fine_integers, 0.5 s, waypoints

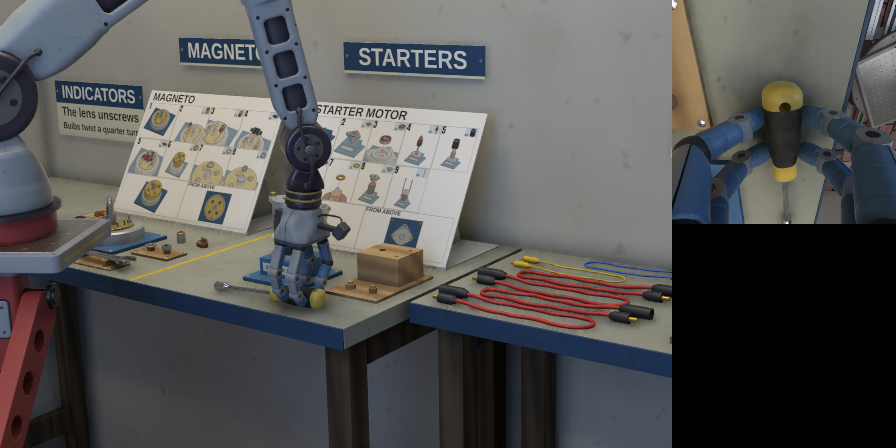R 471 -374 23, 4 8 -100, -90 44 0, 26, tips 19 -22 146, 18 21 146, -18 19 146, -18 -20 146. Base. Camera -1269 -725 573, 96 16 -24, 15 -99 -4
47057,-37446,2284,-16280,25973,786,2629,1868,-2172,14639,1842,2056,14559,-1842,1927,14599,-1842,-1972,14608,0,0,0

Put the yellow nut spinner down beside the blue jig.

47041,-37418,2153,-16272,25968,808,3233,1868,-2617,14664,1842,2499,14552,-1842,2317,14628,-1842,-2348,14588,-7,-7,2
